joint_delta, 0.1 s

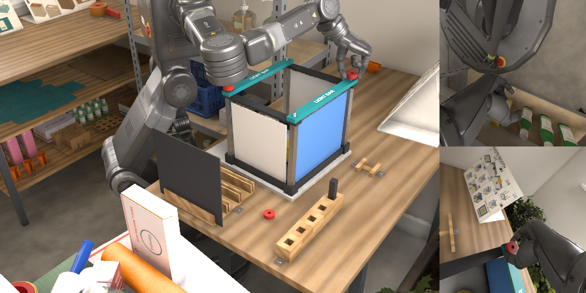R joints 97 99 -86 120 72 -69 39, 372 -474 1069, 0 1 -100, 96 -27 0, 13, tips 15 27 124, 15 66 125, 7 45 66, -10 42 58, -21 41 53. L joints -2 14 -70 28 -26 -21 4, 55 308 389, 14 72 -68, -8 69 72, 27, tips 15 -17 124, 15 -76 126, 7 -44 74, -10 -40 66, -21 -39 59. Torso joints 338. Base. Camera -322 -1467 1629, 24 79 -56, 95 -32 -5

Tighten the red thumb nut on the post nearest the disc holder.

R480442517533386347799487t502509498i501492498m500500498r499501498l500501498 L500500500501502499499499t500500500i500501500m500500500r500500499l500500500 B500500500
